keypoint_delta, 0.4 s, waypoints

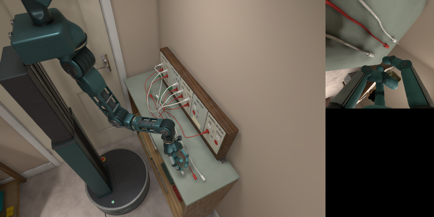R 81 962 408, 45 64 -62, 38 -77 -52, 25, tips 0 30 106, 14 8 153, -14 8 152. Base. Camera 1864, -2 77 64, 100 2 0

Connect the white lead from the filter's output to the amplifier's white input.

R493544495505500503510493501t500500499i500500500m499500500 B500500500
